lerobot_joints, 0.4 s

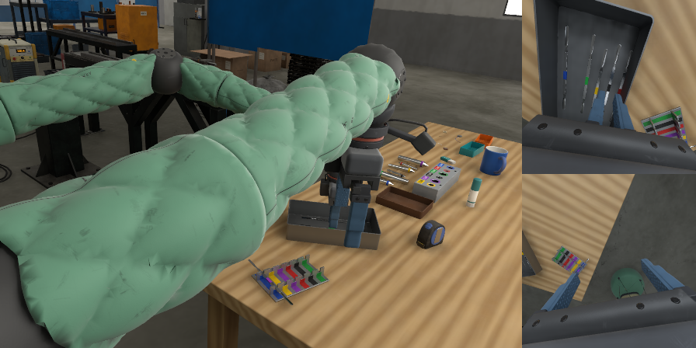R joints 105 12 -90 73 102 -97 61, 874 101 295, 0 0 -100, 0 -100 0, 110. L joints 106 48 -122 72 106 -74 16, 929 502 57, 0 0 -100, -6 -100 0, 16. Torso joints 610. Camera 754 -448 601, -2 91 -41, 100 5 6
{"right_j1.pos": 104.7, "right_j2.pos": 12.1, "right_j3.pos": -90.2, "right_j4.pos": 72.7, "right_j5.pos": 102.4, "right_j6.pos": -96.6, "right_j7.pos": 61.3, "right_grip.pos": 100, "left_j1.pos": 106.1, "left_j2.pos": 48.0, "left_j3.pos": -121.9, "left_j4.pos": 72.4, "left_j5.pos": 106.2, "left_j6.pos": -74.2, "left_j7.pos": 15.8, "left_grip.pos": 14, "t1.pos": 610.5}

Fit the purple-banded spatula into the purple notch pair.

{"right_j1.pos": 104.6, "right_j2.pos": 12.1, "right_j3.pos": -90.2, "right_j4.pos": 72.6, "right_j5.pos": 102.4, "right_j6.pos": -96.6, "right_j7.pos": 61.2, "right_grip.pos": 100, "left_j1.pos": 108.7, "left_j2.pos": 49.8, "left_j3.pos": -120.9, "left_j4.pos": 80.8, "left_j5.pos": 104.3, "left_j6.pos": -75.4, "left_j7.pos": 14.7, "left_grip.pos": 14, "t1.pos": 610.1}
